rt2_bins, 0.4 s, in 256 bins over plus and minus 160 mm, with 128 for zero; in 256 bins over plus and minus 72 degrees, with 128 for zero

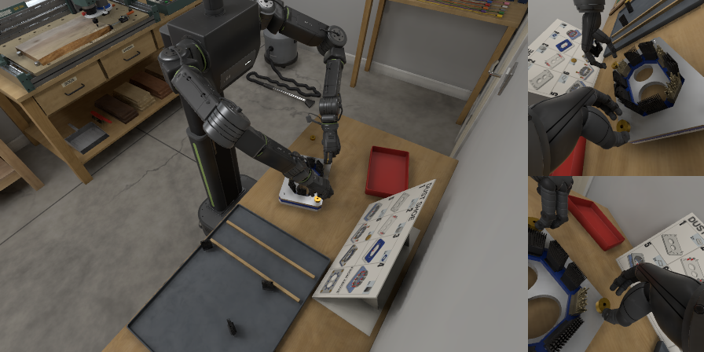R 546 -105 929, 1 1 -100, 85 52 1, 31, tips 12 18 104, 20 61 105, 5 61 105, -8 34 52, -18 33 47. L 474 72 923, -1 4 -100, -62 78 4, 28, tips 13 -19 105, 20 -59 105, 5 -60 106, -8 -34 53, -18 -33 48. Base. Camera 823 -736 1873, -41 48 -78, 80 59 -5

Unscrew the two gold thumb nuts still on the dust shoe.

0 127 127 120 128 129 74 157 128 128 128 128 128 128 128 128 128 128 128 130 128 128 129 129 128 121 128 128 74 166 128 128 128 128 128 128 128 128 128 128 128 129 128 128 129 128 128 128
